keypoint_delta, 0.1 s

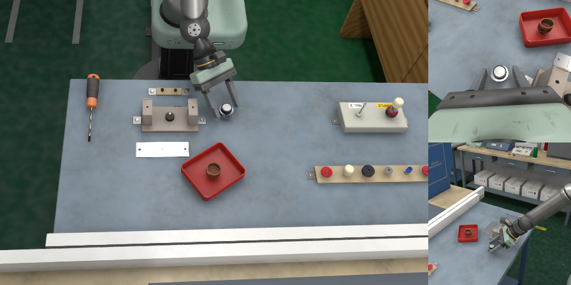R 140 1036 747, 43 67 -60, -81 0 -59, 57. Base. Camera 1067, 9 85 52, 99 -10 0

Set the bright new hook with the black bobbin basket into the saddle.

R500501500 B500500500
